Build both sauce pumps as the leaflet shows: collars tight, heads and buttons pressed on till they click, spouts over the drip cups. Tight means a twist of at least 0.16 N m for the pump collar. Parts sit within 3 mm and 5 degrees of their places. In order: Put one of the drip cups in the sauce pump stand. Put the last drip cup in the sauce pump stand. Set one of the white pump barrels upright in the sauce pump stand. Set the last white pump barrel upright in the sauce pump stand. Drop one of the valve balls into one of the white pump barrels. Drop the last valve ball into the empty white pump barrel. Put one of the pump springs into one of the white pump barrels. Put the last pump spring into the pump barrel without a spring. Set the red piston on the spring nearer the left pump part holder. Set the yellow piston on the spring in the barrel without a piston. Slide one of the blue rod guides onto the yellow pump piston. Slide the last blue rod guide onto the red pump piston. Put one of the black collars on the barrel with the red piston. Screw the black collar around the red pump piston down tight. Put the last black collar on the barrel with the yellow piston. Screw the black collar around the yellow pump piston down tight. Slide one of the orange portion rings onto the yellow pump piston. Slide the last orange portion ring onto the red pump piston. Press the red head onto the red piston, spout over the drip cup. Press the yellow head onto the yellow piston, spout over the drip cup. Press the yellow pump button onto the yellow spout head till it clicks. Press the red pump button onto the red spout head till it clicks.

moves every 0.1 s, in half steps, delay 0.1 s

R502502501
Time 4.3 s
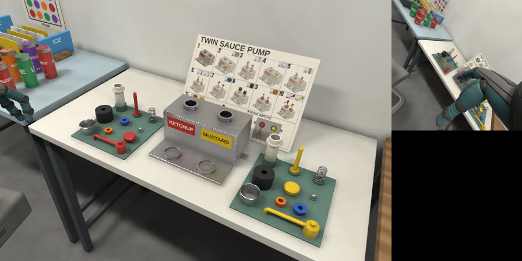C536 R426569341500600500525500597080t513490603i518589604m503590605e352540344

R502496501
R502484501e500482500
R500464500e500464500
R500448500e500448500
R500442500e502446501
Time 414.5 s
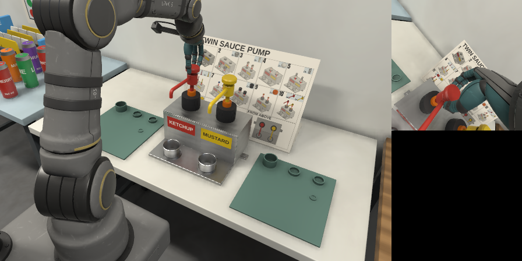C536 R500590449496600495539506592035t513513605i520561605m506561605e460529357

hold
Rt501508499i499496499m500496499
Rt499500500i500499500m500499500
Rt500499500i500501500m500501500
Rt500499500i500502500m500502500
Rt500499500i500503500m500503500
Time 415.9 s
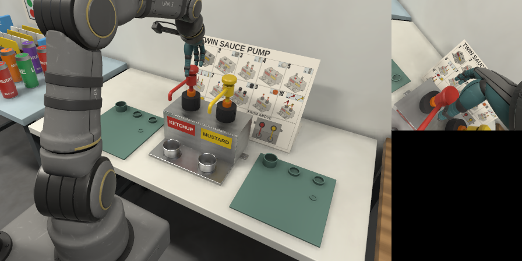C536 R500590449496600495539506592074t513496605i520582606m506582605e460529357

hold
R500482500t500494498i500506499m500507500
R500464497
R495450485501504498500i500505499
R489450467503506497500
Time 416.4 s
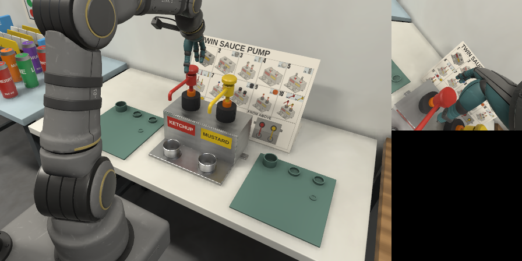C536 R500586449496600495539506592080t512491603i521588605m506588605e460528356

R479452442503510497500
R473452421504510495500
R468456409504510495500
R467460407504510495500
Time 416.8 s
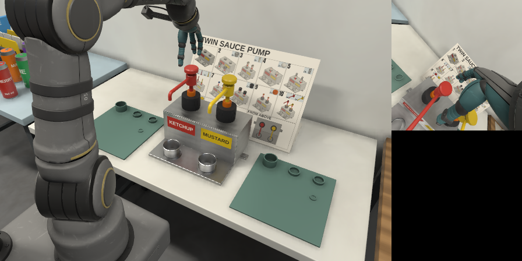C536 R497577438498600498545503589080t512490603i521589604m506589605e458525346

R470470421503508497500
R479480439501506498500
R488490465
hold
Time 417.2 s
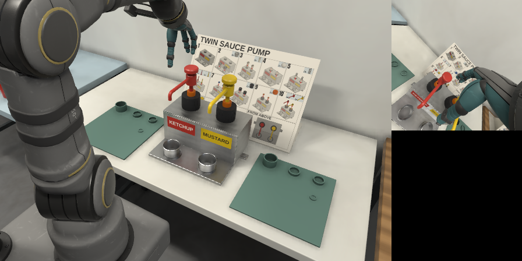C536 R492572425500600501549499587080t512490603i521589604m506589605e456524328

hold
hold
hold
hold
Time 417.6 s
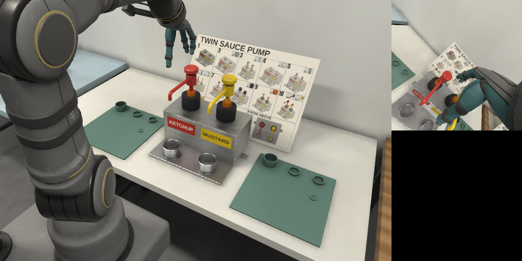C536 R492572424500600500549500587080t512490603i521589604m506589605e456524326

hold
hold
hold
hold
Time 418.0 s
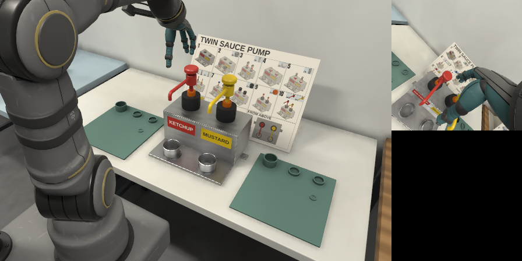C536 R492572424500600500549500587080t512490603i521589604m506589605e456524326

hold
hold
hold
hold
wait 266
done
